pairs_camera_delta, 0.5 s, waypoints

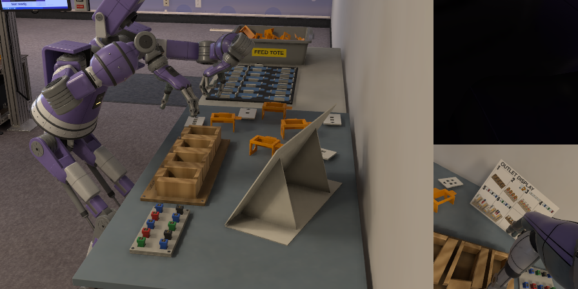R -116 -111 1795, 0 92 39, 90 17 -39, 96, tips 15 -12 123, 21 106 124, 4 106 125, -13 107 122. L -14 -197 2243, -3 94 35, 100 1 7, 28, tips 15 -26 124, 24 -68 125, 6 -68 125, -10 -41 66. Base. Camera 843, 0 -92 -39

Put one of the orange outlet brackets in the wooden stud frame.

R: position x=+0 y=-1 z=+0 rotation rx=+0.0 ry=+0.0 rz=-0.1 thumb thumb_x=+0 thumb_y=+0 thumb_z=+0 index index_x=+0 index_y=+0 index_z=+0 middle middle_x=+0 middle_y=+0 middle_z=+0 ring ring_x=+0 ring_y=+0 ring_z=+0 | L: position x=-3 y=+20 z=-1 rotation rx=+2.3 ry=+8.2 rz=+1.2 grip=-1 thumb thumb_x=+0 thumb_y=+0 thumb_z=+0 index index_x=+0 index_y=+0 index_z=-1 middle middle_x=+0 middle_y=+0 middle_z=+0 ring ring_x=+0 ring_y=+0 ring_z=+0 | base forward=+0 left=+0 turn_left=+0.0
